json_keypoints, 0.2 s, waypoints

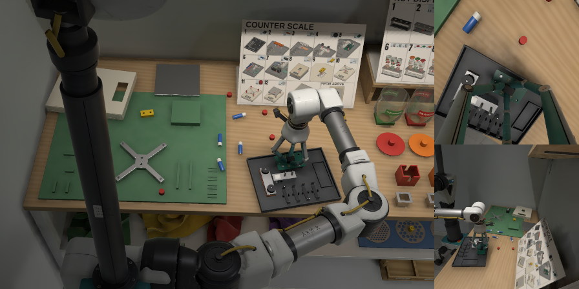R 592 -428 815, 4 -3 -100, 25 -97 4, 14, tips 0 -11 198, 12 8 198, -12 8 198. Base. Camera -349 -182 2161, 59 -1 -81, 5 -100 5
{"arm": {"points": [586.9, -424.4, 935.2, 587.3, -411.9, 814.7, 595.9, -444.9, 816.1], "thumb": [0.0, -11.0, 198.0], "index": [12.2, 8.0, 198.4], "middle": [-12.5, 8.0, 198.1]}, "base": [0.0, 0.0, 0.000]}

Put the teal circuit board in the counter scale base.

{"arm": {"points": [587.7, -424.4, 928.6, 588.6, -413.3, 808.1, 596.4, -443.7, 809.4], "thumb": [0.0, -2.4, 195.2], "index": [-17.7, -2.0, 185.4], "middle": [14.7, -0.9, 186.9]}, "base": [0.1, 0.0, 0.000]}
